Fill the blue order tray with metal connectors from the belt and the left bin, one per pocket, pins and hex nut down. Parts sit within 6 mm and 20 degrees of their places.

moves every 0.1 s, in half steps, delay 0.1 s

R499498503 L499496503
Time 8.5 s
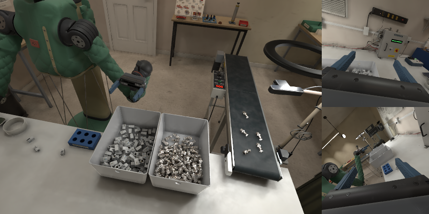C544 R301615399597507478477538411110e212710479 L460620392463507407407501537110e453719509

B498502500
B494508500
B489515500
B483523500
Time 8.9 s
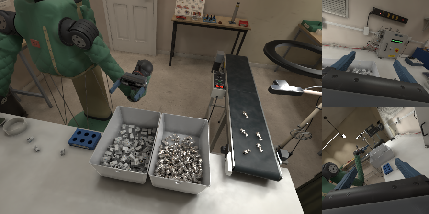C544 R303615400597507478477539411110e214710480 L462620393463507407407501537110e454719510

B476531501
B471538501
B468543500
B463548500
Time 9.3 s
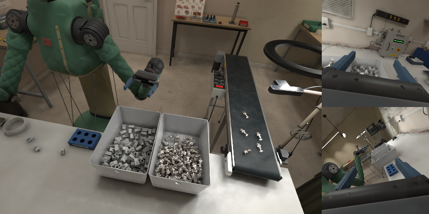C544 R319615407597507479478538410110e227710485 L478620401463507407407501537110e468719517

B460552501
R497498502 B457557501
B456558501
B455559501
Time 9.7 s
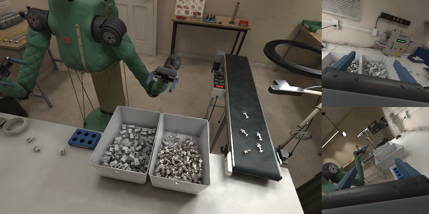C544 R344615418597507479478539410110e251710496 L503620412463507407407501537110e492719527

B455559501
B456558501
B459554501
B462550501
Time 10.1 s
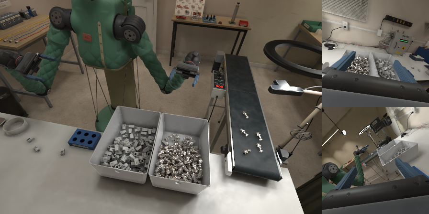C544 R372615431597507479478538410110e279710508 L531620424463507407407500537110e519719540

L494496501 B466545501
B469540501
B475533500
B481525500
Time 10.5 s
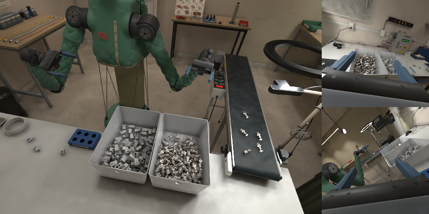C544 R392615440598507479478538410110e300711518 L551620434463507407407500537110e541719550

B486519500
B492510501
hold
hold
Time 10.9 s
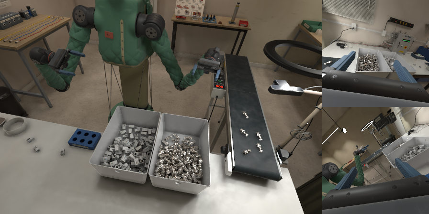C544 R400615443598507479478539410110e310711522 L559620437464507407407500537110e550719554

hold
hold
hold
R494496506 L504502491503498501460
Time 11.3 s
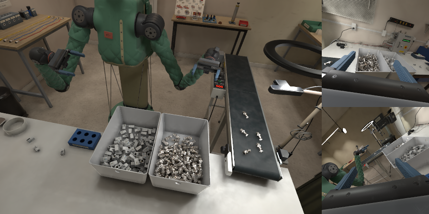C544 R399615443598507479478539410110e310710522 L558620437464507407407501536110e550719555

R485496507 L504510476506494501460
R472494508 L507518454511490503460
R462490511 L512528436515486505460
R453488515 L515534418520482506460
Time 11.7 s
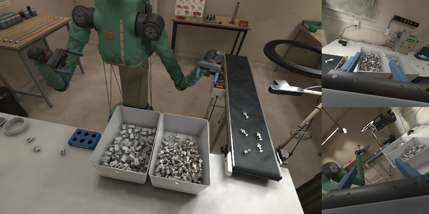C544 R396614444598507479478539410110e308710523 L560623430468512406405497532072e552718553

R448486518 L513540407525478506460
R440484520e473492521 L509540400528476507479
R435484521e474492523 L503538402529474508500e529482417
R431484521e472492524 L493530408529472508500
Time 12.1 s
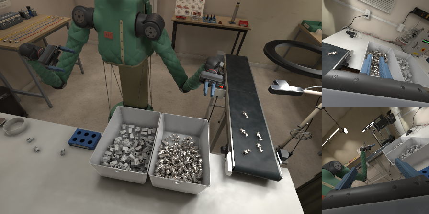C544 R385612447598507479478539410110e302708528 L563632410481527406402488516022e558715543

R428484523e469490526 L483524414530472510500
R430484524e471488525 L469516430530474510500
R432482523e472488524 L457508442531474509500
R437482520e477488519 L447498455531474509500
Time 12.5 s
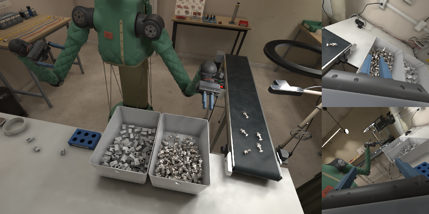C544 R371609451598507479478539410110e296706533 L559638393495545411402480495022e563710524

R442486519e480490517 L439490465530474510500
R449488517 L432484476530474510500e546434404
R457490514 L428480483530474510500e575404416
R470490512 L430478489530474510500e587384421
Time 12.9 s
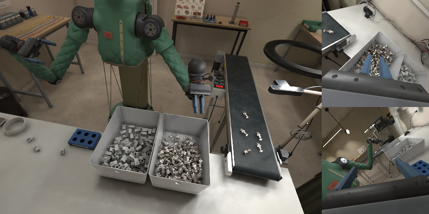C544 R359607454598507479478539410110e291704538 L546636386507563423407477472022e568701505

R480494510 L435480493528474511500e571386417
R490496506 L442484493528476511500e549398416
L451486493528476511500e527414418
L463490490525476510500e513428429
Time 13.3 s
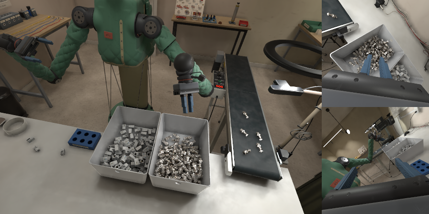C544 R356606455598507479478539410110e290704539 L533634384515577439416478451022e583679489

L474494488523474511500e520422441
L485500483523474511500e536404455
L494504483523472511500e545394466
L500510481522470512500e535400469
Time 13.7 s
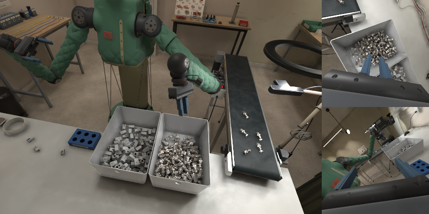C544 R356606455598507479478539410110e290703539 L529634380519588456428482433022e589662477

L499512479521468511500e525410468
L496514482520466509500e514416466
L491512485519466507500e507422465
L484514489519466507500e498432462
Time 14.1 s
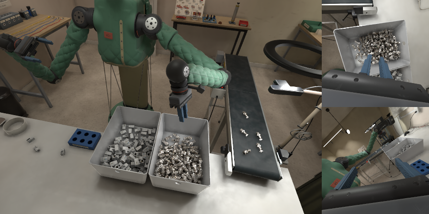C544 R356606455598507479478539410110e289704539 L529637376522594475448490415022e595642472

L479516492517466508500e494442464
L476520491517466508500e486456462
L475522490516466511500e484470466
L474530488516466514500e480484468
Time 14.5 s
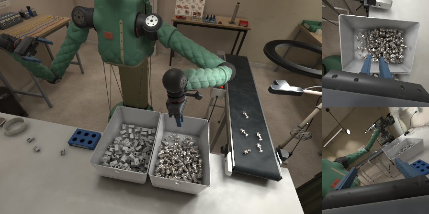C544 R356606455598507479478539410110e290704539 L525641373521597492470499404022e596629466

L477536489512466516500e489480478
L478540488510468520500e493480485
L483544487509468523500e495494491
L484552486508470525500e493516497
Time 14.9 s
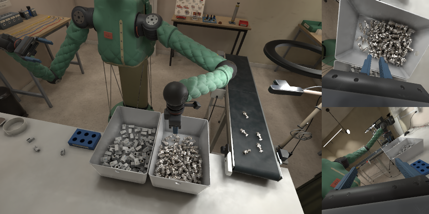C544 R356606455598507479478539410110e290703539 L521650370509599505494506400022e594624462

L488558484504470526500e498524504
L490566483502470527500
L490570483500472526500
L491574485499476524500
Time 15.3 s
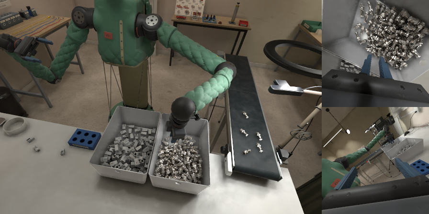C544 R356606455598507479478539410110e289704539 L518663367490599509513510401022e595626464

L494572487499480522500
L498566492498486515500
L496556498498490508500
L497538499498494504500
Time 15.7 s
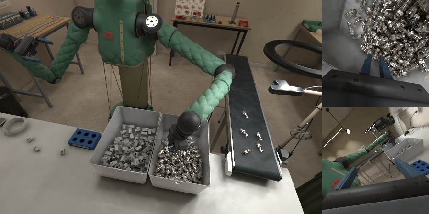C544 R356606455598507479478539410110e289704539 L517678364476597506524512404022e597632468

L497522499
hold
L499500503
L499496503
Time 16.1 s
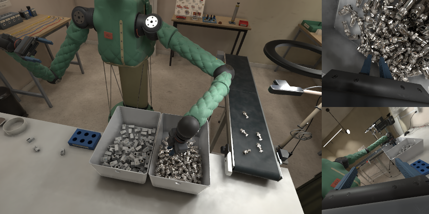C544 R356606455598507479478539410110e289704539 L517683363475597505526512404022e597633469

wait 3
L498494504
R496496505 L498492504
hold
L499494503
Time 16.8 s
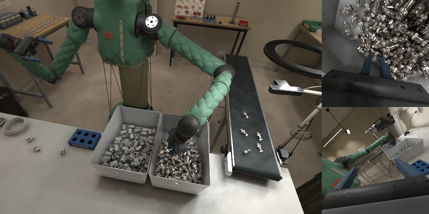C544 R356606455598507479478539410110e289704539 L517682364475597505526512404022e597633469

R499498503
hold
L499502503
L498512501500502500500
L497522502
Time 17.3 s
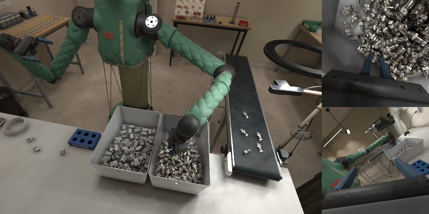C544 R356606455598507479478539410110e289704539 L517683364475597505526512404022e597633469

L494530501501502502500
L492532502
L492528502
L495520503
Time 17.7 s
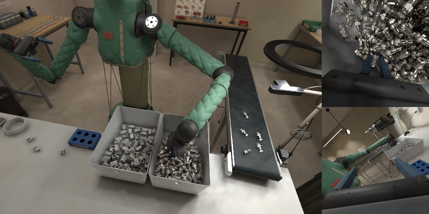C544 R356606455598507479478539410110e289704539 L516689364474596506525513404022e596636469

L495514503
L497510502
hold
hold
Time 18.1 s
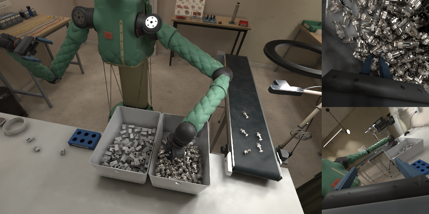C544 R356606455598507479478539410110e289704539 L515693364474596506525513404022e595637469

L499496503500500500478
hold
hold
hold
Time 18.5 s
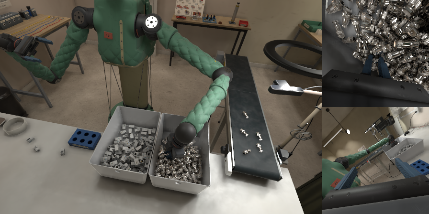C544 R356606455598507479478539410110e289704539 L515693364474596506525513404017e595637469

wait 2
L501482502499500498500
L504466500
L510442501498502497500
L513424502497504495500
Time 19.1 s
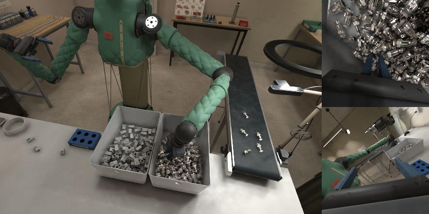C544 R356606455598507479478539410110e289704539 L516690364474597506525512404017e596636469

L518412503493506488500
L521408504490508483500
L521414508486510478500
L515424509484514474500
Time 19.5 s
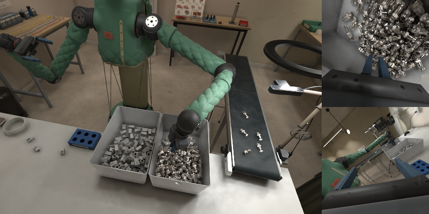C544 R356606455598507479478539410110e289704539 L520674364482598502522506403017e598630469

L503430512482516471500
L489438513483516468500
L471444518484518470500
L449444520488520472500
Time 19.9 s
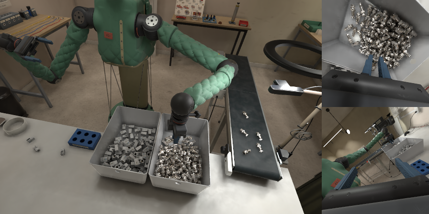C544 R356606455598507479478539410110e289704539 L521660366501600491511491401017e598625468

L426450524492522475500
L409450528493524474500
L399454531496524474500
L398458532499522475500e430506424
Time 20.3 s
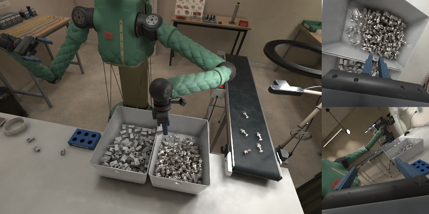C544 R356606455598507479478539410110e289704539 L508650370517597482493483402017e592625459

L407466531498520478500e434498430
L417472532496518479500e446472439
L426478532497516480500e454442444
L424476533496516479500e453418442
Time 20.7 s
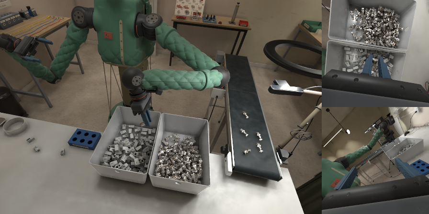C544 R356606455598507479478539410110e289703539 L489644376530593477476484404017e580623446

L425478534496516479500e449410444
L417482537493518476500e435404439
Re501502494 L408484538492522475500e419396437
L403492534489526474500e406396438
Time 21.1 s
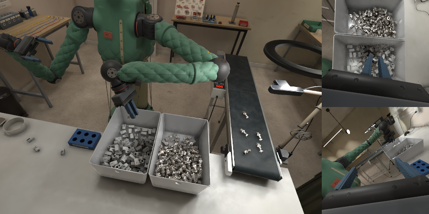C544 R356606455598507479478539410110e289703539 L473640382542586469463485408017e570605435

Re504494502 L398496525485530476500e396390442
L401516511486530481500e391400449
L403522494487534487500e395400459
L409538481487536489500e396432465
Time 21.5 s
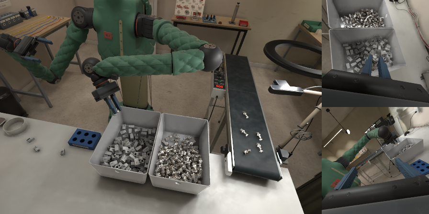C544 R355606455598507479478539410110e289703539 L453641387548574453443485419017e551582424

L411544473485536488500e405476464
L416552474486534485500e405508464
L423552477484532482500e402516466
L432548485481526477500e399516468
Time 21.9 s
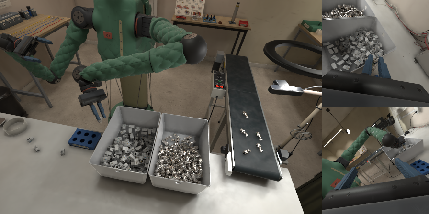C544 R355606455598507479478539410110e289703540 L434650382541564435424486437017e531574417

L438546494479524473500e393516472
L444544501479520473500e397518477
L451546504477518474500e399524480
R504496502 L458552507478516476500e401528483
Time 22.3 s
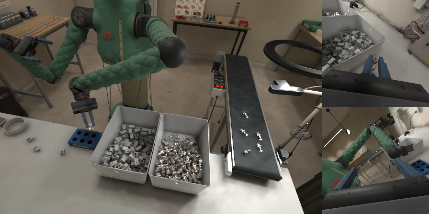C544 R355606455598507479478539410110e289703539 L421660379539547421412493453017e510575411

L466554507482514478500
L475554506485510483500
L484552505488508488500
L493542504494504494500
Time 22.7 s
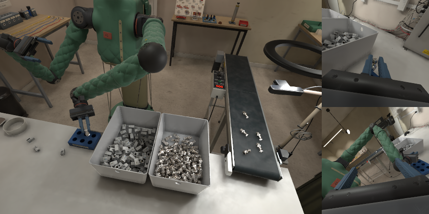C544 R355606456598507479478539410110e289703539 L413672380537529412407502462017e493581409

L500530504498502497500
L501516502
hold
hold
